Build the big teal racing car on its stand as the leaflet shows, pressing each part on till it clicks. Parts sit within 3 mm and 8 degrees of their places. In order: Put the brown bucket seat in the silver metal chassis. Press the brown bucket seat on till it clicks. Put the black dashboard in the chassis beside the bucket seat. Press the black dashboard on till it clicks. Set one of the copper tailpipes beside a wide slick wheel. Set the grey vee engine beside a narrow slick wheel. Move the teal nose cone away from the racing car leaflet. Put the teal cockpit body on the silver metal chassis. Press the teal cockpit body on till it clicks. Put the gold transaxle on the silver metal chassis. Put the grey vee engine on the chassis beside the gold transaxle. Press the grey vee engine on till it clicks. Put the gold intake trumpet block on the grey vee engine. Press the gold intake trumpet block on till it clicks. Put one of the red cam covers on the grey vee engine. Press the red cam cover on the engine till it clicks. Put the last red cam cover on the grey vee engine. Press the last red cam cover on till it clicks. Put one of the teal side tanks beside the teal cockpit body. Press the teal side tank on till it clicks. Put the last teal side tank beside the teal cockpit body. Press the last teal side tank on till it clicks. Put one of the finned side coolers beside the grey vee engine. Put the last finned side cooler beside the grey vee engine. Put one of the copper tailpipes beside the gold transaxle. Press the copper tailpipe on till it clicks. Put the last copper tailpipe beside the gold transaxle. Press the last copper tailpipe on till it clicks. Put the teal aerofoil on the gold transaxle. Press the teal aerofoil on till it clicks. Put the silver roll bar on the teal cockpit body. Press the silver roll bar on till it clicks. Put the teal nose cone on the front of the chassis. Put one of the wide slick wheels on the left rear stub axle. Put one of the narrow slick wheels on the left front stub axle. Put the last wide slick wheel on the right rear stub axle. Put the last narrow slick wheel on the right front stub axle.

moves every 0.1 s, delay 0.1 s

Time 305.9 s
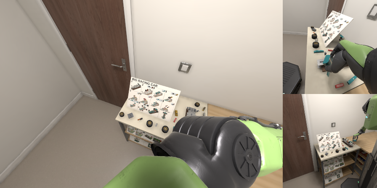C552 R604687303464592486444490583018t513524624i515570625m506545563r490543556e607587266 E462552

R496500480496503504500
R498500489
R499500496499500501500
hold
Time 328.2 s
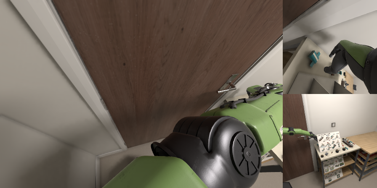C552 R686642351556583494502506600027t515518625i515576625m506544574r490540566e605570295 E462552

R499495500
R500490500e500490500
R500484499e500486500
R500478500e500480500
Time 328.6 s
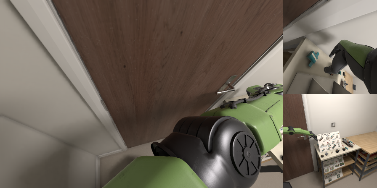C552 R686642352556583494502506600027t515518625i515576625m506544574r490540566e605570295 E462552

R499474500e500476501
R499471499e500474501
R499472499e500475501
R499473499e500476501
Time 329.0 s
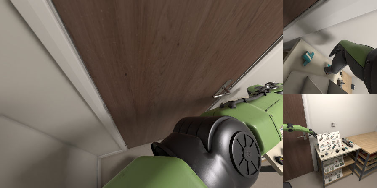C552 R686641352555583493502507600027t515518625i515576625m506544574r490540566e605570295 E462552

R498475500e500477500
R498476499e500477500
R498475499e500476500
R498475499e500477500
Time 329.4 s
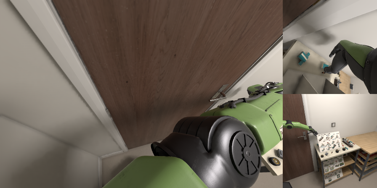C552 R686641352555583493502507600027t515518625i515576625m506544574r490540566e605570295 E462552

R498476499e500477500
R498477499e500477500
R499475499e500477500
R499474499e500477500
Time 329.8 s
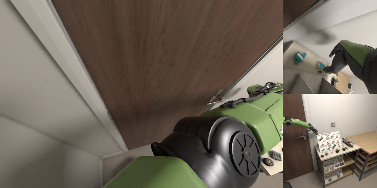C552 R686641352555583493502507600027t515518625i515576625m506544574r490540566e605570295 E462552

R499475499e500476500
R498476499e500477500
R498476499e500477500
R498476499e500477500
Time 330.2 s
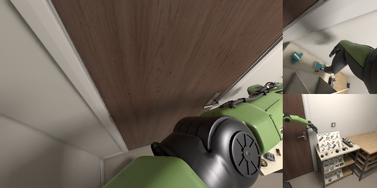C552 R686641352555583493502506600027t515518625i515576625m506544574r490540566e605570295 E462552

R499478499e500478500
R499481499e500479499
R499486499e500484499
R499492499
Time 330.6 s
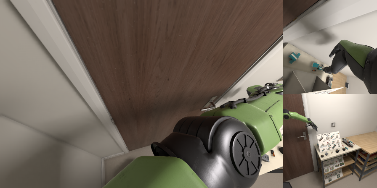C552 R686642352556583494502506600027t515518625i515576625m506544574r490540566e605570295 E462552

hold
hold
hold
hold
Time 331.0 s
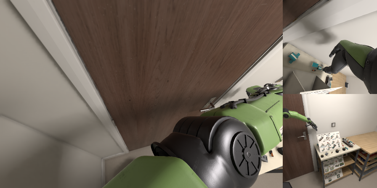C552 R686643351556583494502506600027t515518625i515576625m506544574r490540566e605571295 E462552

hold
R496507493500501504500
R492517486500502508500
R487528477499503513500
R482533472499504516500
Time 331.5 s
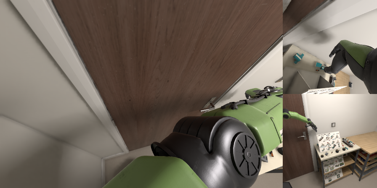C552 R683649346547588492504507600027t515518625i515576625m506544574r490540566e606572292 E462552

R478535469500505518500
R475533469500506518500
R472532469500506518500
R471531470499505518500
